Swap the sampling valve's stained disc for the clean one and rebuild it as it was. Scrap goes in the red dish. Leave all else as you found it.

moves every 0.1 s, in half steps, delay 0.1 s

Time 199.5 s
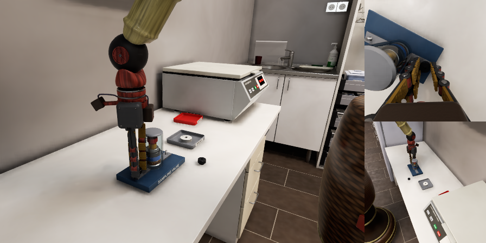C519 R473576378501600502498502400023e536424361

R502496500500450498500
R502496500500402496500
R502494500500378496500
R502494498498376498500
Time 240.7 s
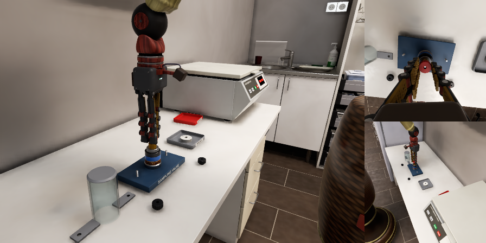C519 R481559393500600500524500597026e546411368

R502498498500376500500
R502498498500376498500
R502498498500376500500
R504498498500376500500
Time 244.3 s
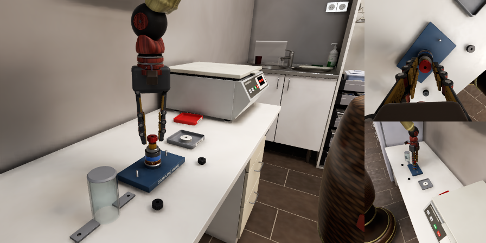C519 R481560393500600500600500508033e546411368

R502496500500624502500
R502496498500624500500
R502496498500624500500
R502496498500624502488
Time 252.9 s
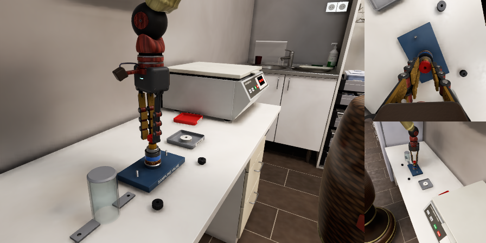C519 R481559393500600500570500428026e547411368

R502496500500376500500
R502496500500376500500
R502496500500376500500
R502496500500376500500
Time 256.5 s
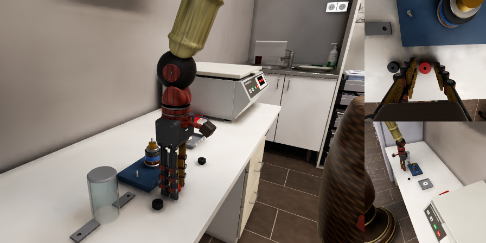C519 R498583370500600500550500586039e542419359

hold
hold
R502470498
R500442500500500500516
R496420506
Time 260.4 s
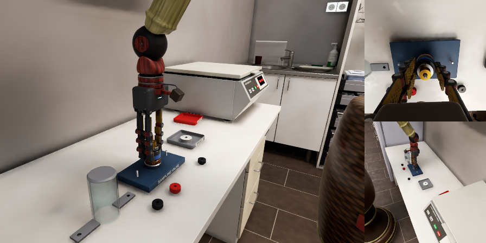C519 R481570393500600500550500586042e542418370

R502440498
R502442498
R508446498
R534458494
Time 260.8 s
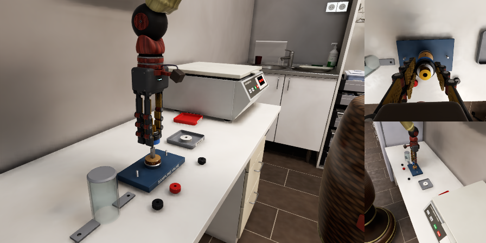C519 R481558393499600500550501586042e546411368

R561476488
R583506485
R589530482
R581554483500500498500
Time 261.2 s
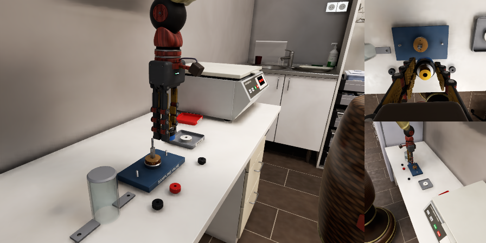C519 R494557390499600500550501586042e554404366

R565566486
R546574491
R528572494
R512560497
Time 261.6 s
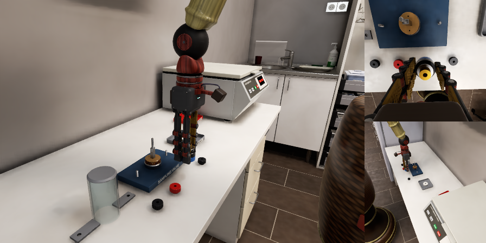C519 R506572388500600500550500586042e553409368

R506550498
R502536498
R502526498500500502513
R504512500
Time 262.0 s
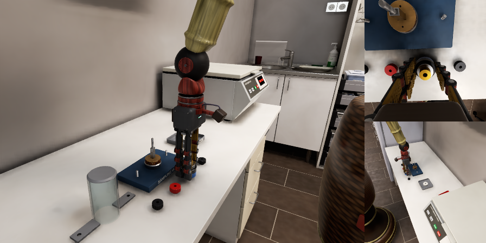C519 R506582388500600500550500586042e548417370

hold
hold
hold
hold
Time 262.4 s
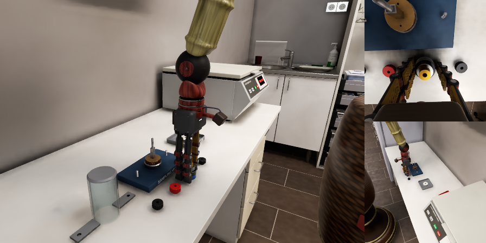C519 R507584388500600500550500586052e547419371

R502496498
hold
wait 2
R502474500
R502450500
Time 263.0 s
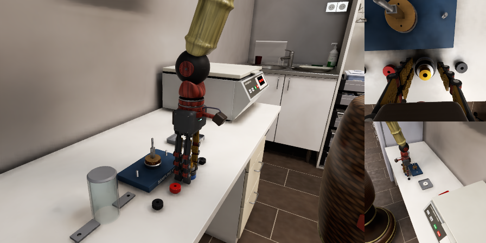C519 R506583388500600500550500586055e547419371

R502434500
R500432500
R484420503
R464410506
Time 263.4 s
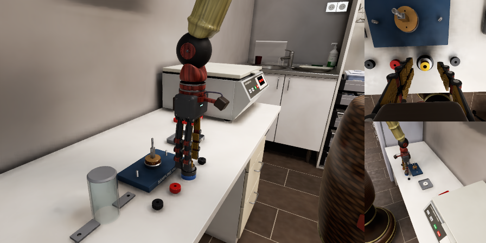C519 R506572388499600500550501586055e552410369

R427418515
R397438520
R395468521
R417488515
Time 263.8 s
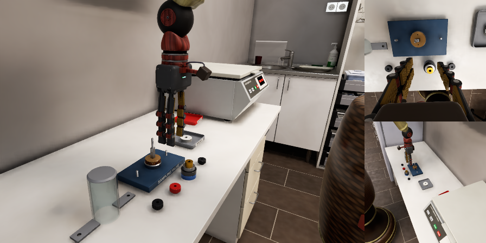C519 R492556391500600500550501586055e553405367

R456498507502500500500
hold
hold
R506494500
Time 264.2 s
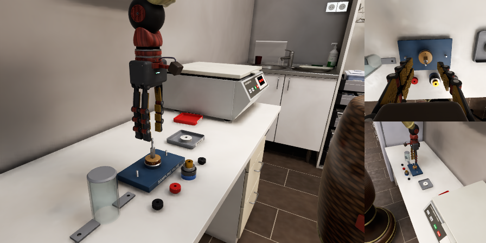C519 R480556393501600500550499586055e548409367

R502498502
R500506502
R504516500500500502500
R504532498
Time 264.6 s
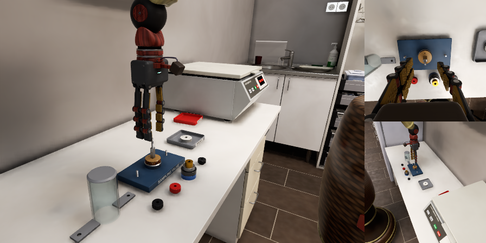C519 R481556393500600500550500586055e548409367

R504546498
R502554500
R502554500500500500482
R504550500
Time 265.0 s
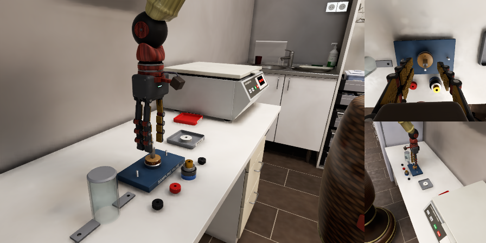C519 R481565393500600500550500586055e544415369

R504542498
R504524498
R502506498500500502500
hold
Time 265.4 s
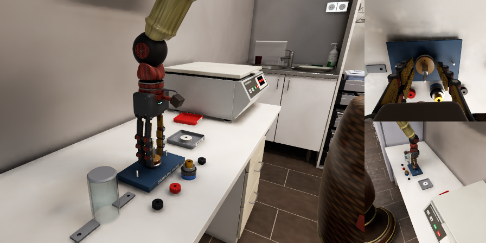C519 R481575393500600500550500586050e540421370

hold
hold
R502496500500500500494
hold
hold
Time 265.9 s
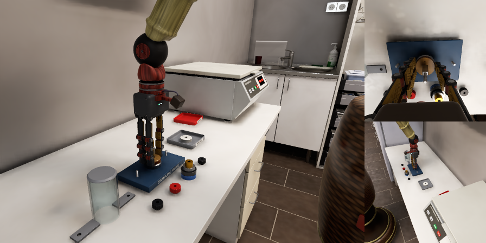C519 R481575393500600500550500586042e540421370

R502472500
R502448500
R502432500
R504432498
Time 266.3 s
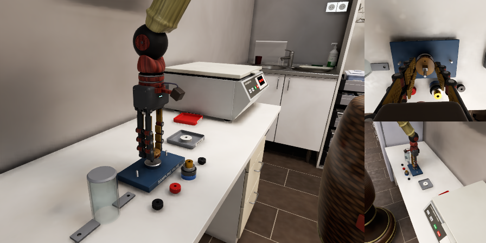C519 R481569393499600500550500586042e542418370

R502432498
R502438506
R512460539
R523486579500498500500
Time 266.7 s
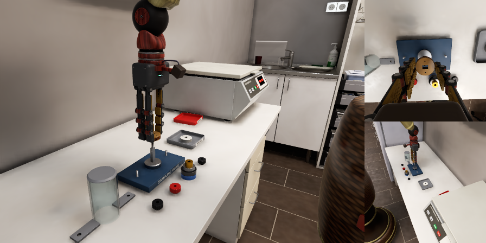C519 R481556394499600500550500586042e548409368

R531508610500496500500
R534520624500496500500
R534524626500496500500
R534524624502496500500
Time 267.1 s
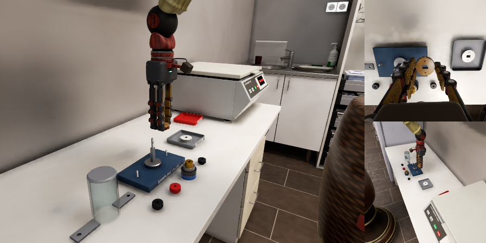C519 R487559417500600499548501588042e550412379

R534524626504496500500
R534524628504496500500
R534524628502496500500
R534524628502496502500
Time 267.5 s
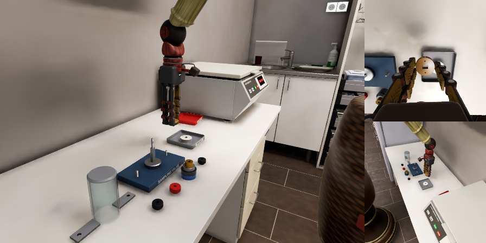C519 R494565444500600499546501589042e552420394

R534522628502496502500
R536522626502496500500
R534520628504496500500
R534522626504496500500
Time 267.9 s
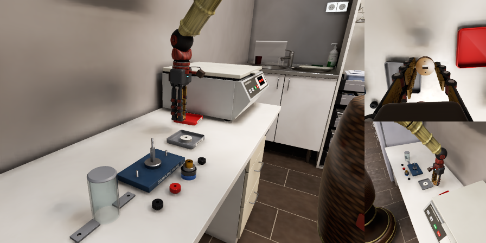C519 R501570471500600498543502590042e555432409

R534518626502496500500
R532516620502496500500
R526510601
R520506571504496502500
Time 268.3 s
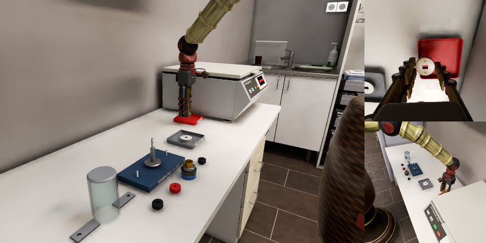C519 R507575497500600498540501591042e559447423

R512498537
R505496510
hold
hold
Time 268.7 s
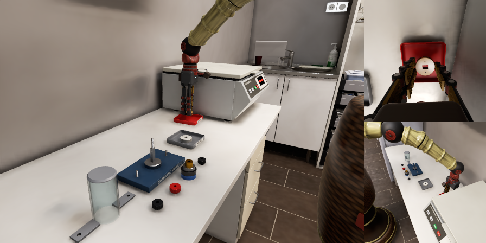C519 R509576504499600500539500592042e561453428

hold
hold
R502496500
hold
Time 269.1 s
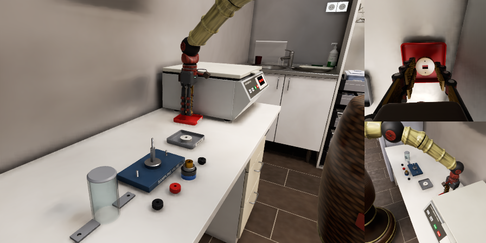C519 R509576504499600500539500592042e561454428

R502496498
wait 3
R506504494500500498500
R507512490
R505520492
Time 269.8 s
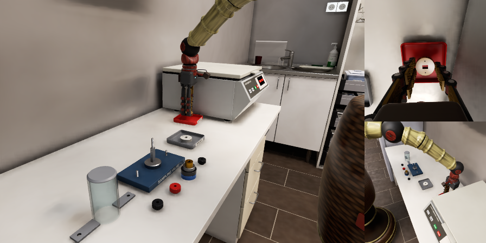C519 R509577503500600500539500592042e561454427

R504520496
R504518498
R504512498500500500510
hold
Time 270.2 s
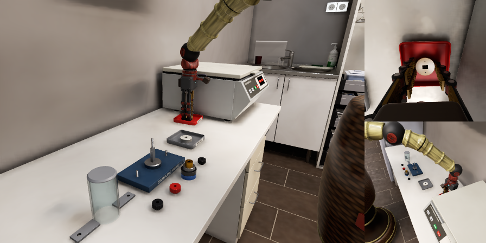C519 R509582503500600500539500592042e560457428

hold
hold
hold
R502496500
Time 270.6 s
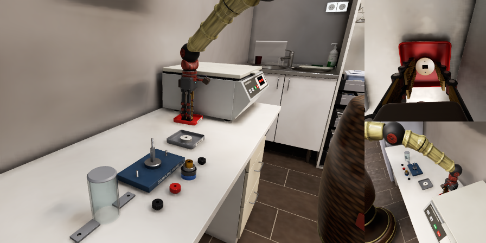C519 R510582503500600500539500592047e560457428

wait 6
R504496498
hold
hold
hold
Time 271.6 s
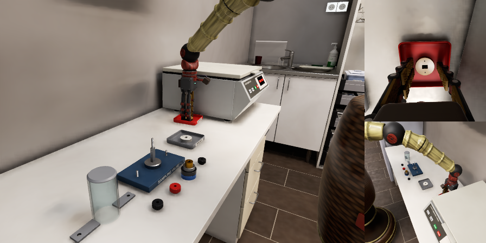C519 R510582503500600500539500592053e560458428

R502480498
R501464492500500502503
R500458462500502502500
R499468424500506500500
R495480390500506500500
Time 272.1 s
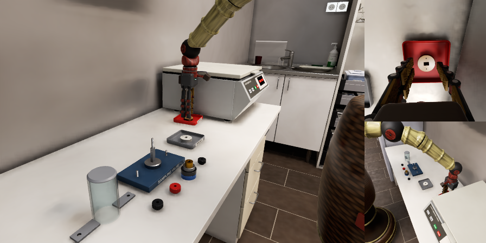C519 R509577500500600500539500592053e561451426

R492490372500506500500
R494500366498506500500
R494502366498508500500
R494504368498508500500
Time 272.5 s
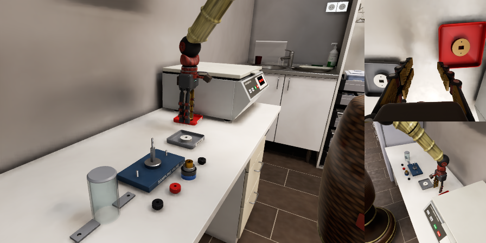C519 R508575475500600501544499590056e558435414

R494502374498506500500
R496500396498506498500
R497498424498506498500
R500498460
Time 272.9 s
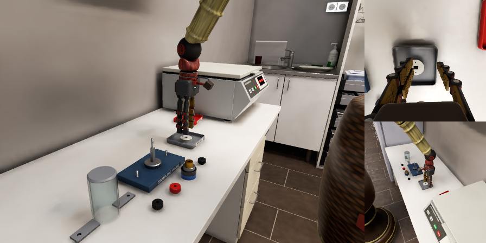C519 R506576450500600501548499587056e555426402

hold
hold
R502496502498500502500
hold
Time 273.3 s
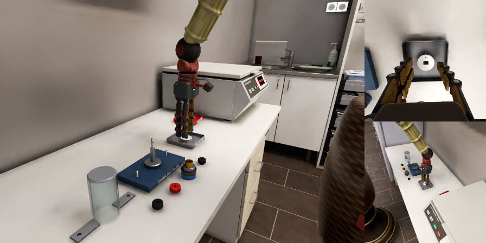C519 R506576445501600500550500587056e555425400

hold
R502502500
R502512502500502500482
R502522500
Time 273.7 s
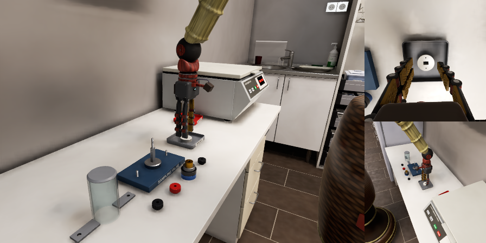C519 R506577445500600500550500587056e555425400

R502526500
R502516500
hold
hold
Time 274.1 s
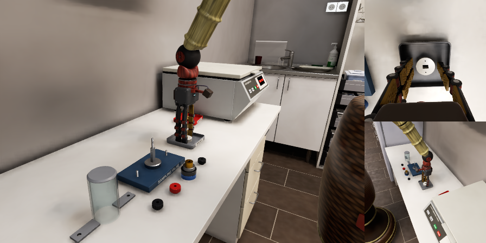C519 R506582445500600499550500586054e553429401

hold
hold
hold
R502478498500500500494
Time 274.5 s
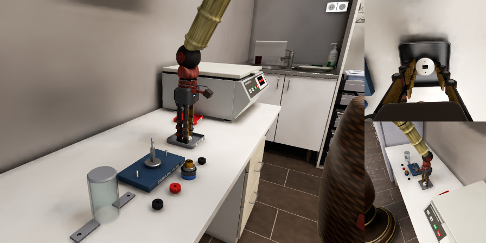C519 R506582445500600500550500586043e553429401

R502456496
R495432488
R490422473
R474422443
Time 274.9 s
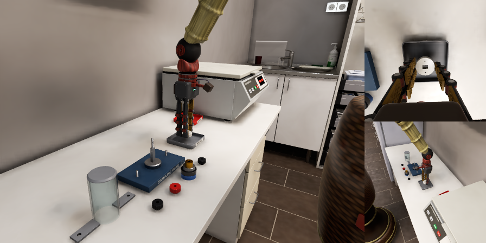C519 R505575444500600500550500586042e555423399

R463432416
R454448401
R453462395
R453474391
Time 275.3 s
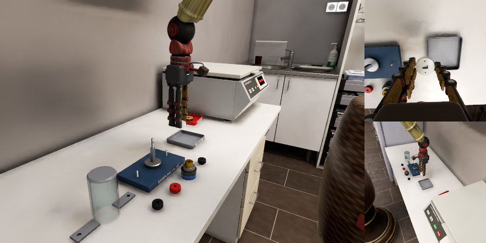C519 R498561429500600500550500586042e555413387

R451478391
R451480393
R453484397
R463488416
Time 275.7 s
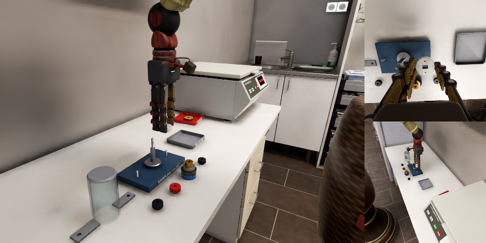C519 R487556406500600500551499586042e551409374

R474490439
R488492469
hold
hold
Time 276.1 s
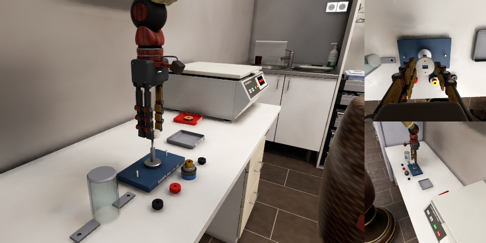C519 R481555393500600500550500586042e548408367

R502496500
hold
R502498498502498500500
R502504500
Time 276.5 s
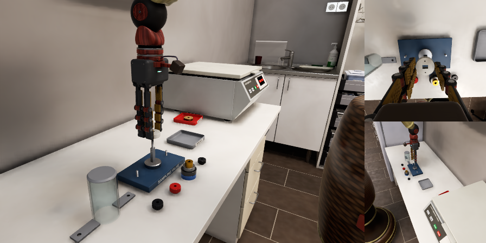C519 R481555393500600499550500586042e548408367

R504514500
R504524502
R502530500500500502500
R502528500
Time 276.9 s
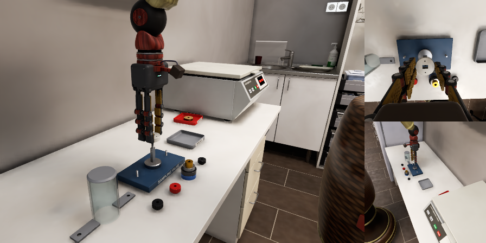C519 R481558393501600500550500587042e547411368

R502528498
R504528498
R504530498
R502528500
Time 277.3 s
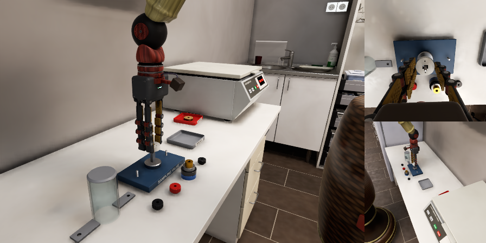C519 R481566393500600500550500587042e544415369

R502528500
R502528500
R502522500
R502516500
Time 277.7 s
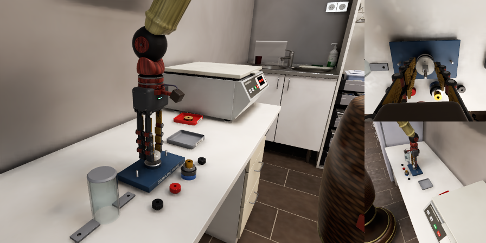C519 R481572393500600500550500587042e541419370

R502506500
hold
hold
R502500498500500500510
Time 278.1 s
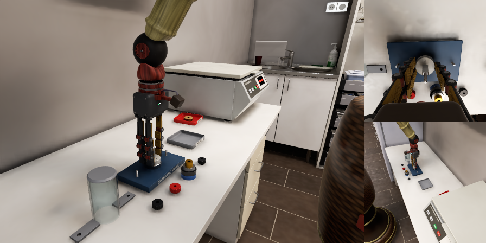C519 R481575393500600500550500587042e540421370

hold
hold
hold
hold
hold
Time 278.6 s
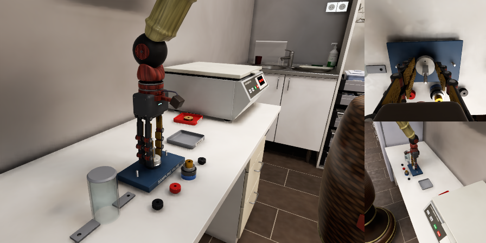C519 R481575393500600500550500587049e540421370

R504494500
hold
hold
hold
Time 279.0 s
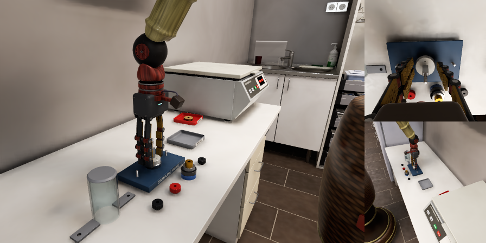C519 R481575393500600500550500587053e540421370

R502474498
R502450498
R502434500
R506436500
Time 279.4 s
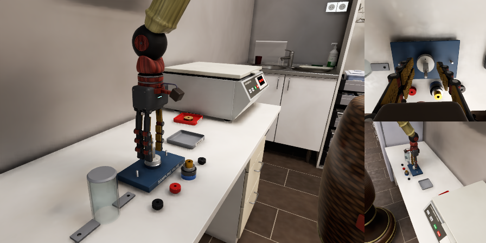C519 R481569393499600500550500587053e542418369

R502438500
R506440498500500498503
R536456492
R567474486500500500500
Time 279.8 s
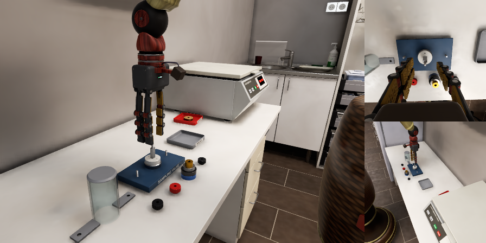C519 R482557393500600500550500587053e547410367

R597502480
R605526479
R589552482
R559564486
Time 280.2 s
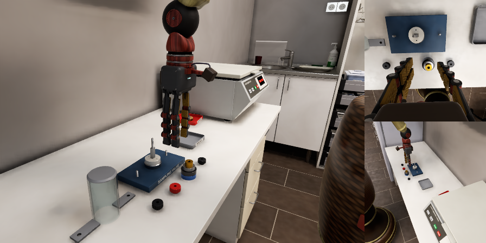C519 R501559389499600500550500587056e556403366

R530554492500502498500
R512532497
R502510500
hold
